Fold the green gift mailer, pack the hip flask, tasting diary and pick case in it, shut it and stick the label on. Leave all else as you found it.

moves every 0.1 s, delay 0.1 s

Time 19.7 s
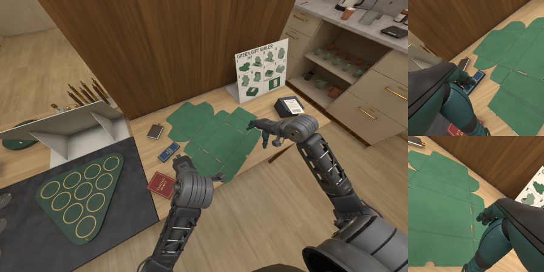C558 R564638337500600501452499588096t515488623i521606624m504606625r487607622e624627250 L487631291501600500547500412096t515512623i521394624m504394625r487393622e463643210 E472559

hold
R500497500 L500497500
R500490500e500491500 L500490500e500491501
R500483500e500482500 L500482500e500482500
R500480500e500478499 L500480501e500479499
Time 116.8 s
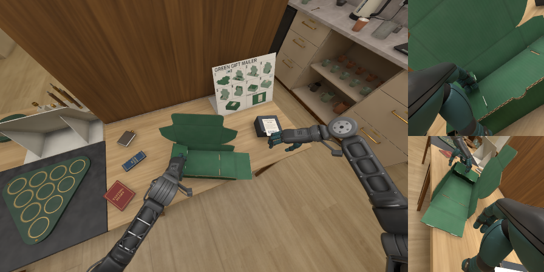C559 R588644320491600502403491522060t515509624i521584625m504585625r488585621e630607230 L475660300501599512492512401079t515500624i524407625m507407625r490459566e419646202 E500560

R500533499
R500512500500500499500
R500501500
hold
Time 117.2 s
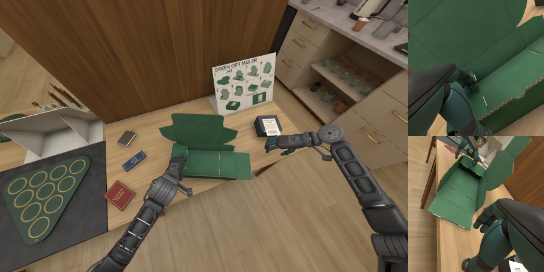C559 R588653320491600502403491521060t515509624i521584625m504585625r488585621e628610230 L475660299501599512492512401079t515500624i524407625m507407626r490459566e419646202 E500560

L499501500498500500500
L499499501492501501500
L499497503485503502500m499501500
L498495504482506502500
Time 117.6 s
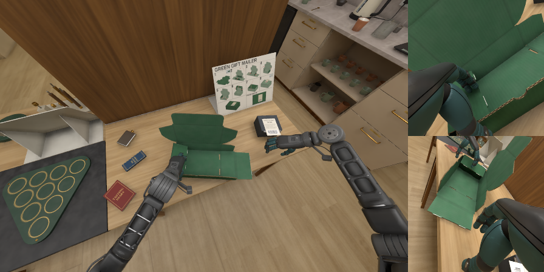C559 R588653320492600502403491521060t515509624i521584625m504585625r488585621e629610229 L475659300500600501490501401079t515500624i524407625m507406625r490459566e422647208 E500560

L497495503482508502500
L496496503482509503500
L496496503484510503500
L495498503488513503500
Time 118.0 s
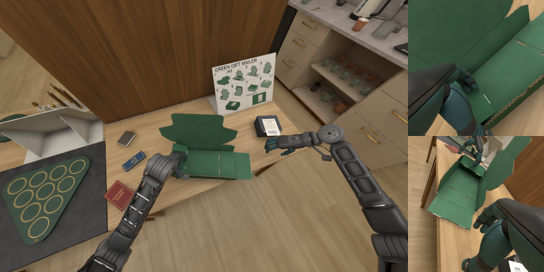C559 R588653320492600502403491521060t515509624i521584625m504585625r488585621e629610229 L473657300495598480479479405079t515500624i524407625m506406625r490459566e424646219 E500560

L494499502493517502500
L493500501497518501500
L493500501499518500500m499500500
L493500502500519500500
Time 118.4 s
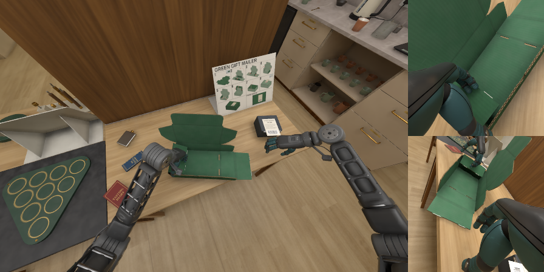C559 R588653320492600502403491521060t515509624i521584625m504585625r488585621e629610229 L470657301486596474454470416078t515500624i524407625m506407625r490459566e421643227 E500560

L493500503500519500500m500499500
L494500503500519500500
L494500503500518500500
L494501503501518498500
